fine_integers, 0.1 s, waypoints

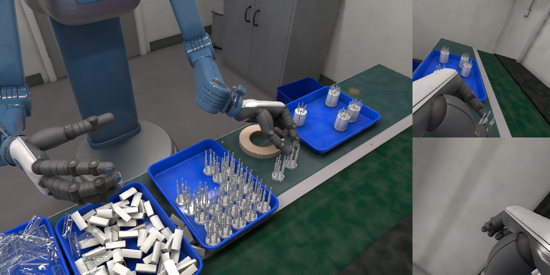R 784 -242 314, 34 93 12, 94 -35 7, 136, tips 21 -15 175, 30 148 177, 6 149 178, -18 150 173, -40 147 146. L 825 263 70, 80 10 -59, 12 -99 0, 4, tips 22 -46 177, 23 -81 179, 9 -62 106, -14 -57 94, -30 -56 85. Camera 1256 -335 725, -62 42 -67, 56 83 0
78392,-24200,31398,-13345,-10068,-15799,13630,2121,-1549,17527,2994,14844,17698,561,14914,17795,-1781,14968,17270,-3987,14701,14587,82496,26316,7044,-27411,-1620,-14018,390,2152,-4630,17715,2274,-8131,17903,907,-6170,10563,-1404,-5712,9413,-3003,-5566,8472

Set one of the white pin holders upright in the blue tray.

78413,-24203,31385,-13347,-10077,-15805,13630,2120,-1548,17527,2995,14843,17699,560,14914,17796,-1782,14968,17270,-3988,14700,14587,82508,26300,7213,-27416,-1620,-14014,85,2249,-5832,17303,2463,-6992,17472,907,-6070,10064,-1403,-5713,8998,-2956,-5567,8066
